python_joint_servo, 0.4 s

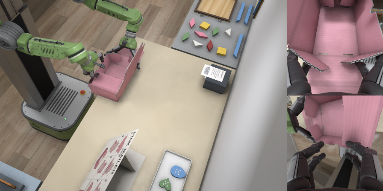R joints -7 -31 81 47 65 -114 137, 448 -37 123, -1 46 -89, 0 -89 -46, 55, tips 18 -36 146, 18 35 146, -18 36 146, -18 -36 146. L joints 9 3 50 23 71 -101 16, 527 105 26, 1 -64 -77, -100 -2 0, 126, tips 18 106 125, 18 -95 135, -18 -61 143, -18 57 144. Torso joints 783. Base. Camera 971 -721 1179, -19 50 -85, 92 39 2
right.servo_j([-0.118, -0.542, 1.413, 0.819, 1.138, -1.993, 2.385])
right.gripper.move(0.055)
right.move_thumb(0.018, -0.036, 0.146)
right.move_index(0.018, 0.035, 0.146)
right.move_middle(-0.018, 0.036, 0.146)
right.move_ring(-0.018, -0.036, 0.146)
left.servo_j([0.153, 0.044, 0.880, 0.397, 1.242, -1.766, 0.288])
left.gripper.move(0.126)
left.move_thumb(0.018, 0.106, 0.125)
left.move_index(0.018, -0.095, 0.135)
left.move_middle(-0.018, -0.061, 0.143)
left.move_ring(-0.018, 0.057, 0.144)
torso.move(0.783)
base.move(0.000, 0.000, 0.000)

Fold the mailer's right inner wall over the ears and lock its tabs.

right.servo_j([0.079, -0.581, 1.533, 0.781, 1.267, -2.189, 2.345])
right.gripper.move(0.053)
right.move_index(0.018, 0.033, 0.146)
left.servo_j([0.149, 0.063, 0.849, 0.384, 1.235, -1.752, 0.278])
left.move_index(0.018, -0.092, 0.137)
left.move_middle(-0.018, -0.064, 0.144)
left.move_ring(-0.018, 0.054, 0.145)
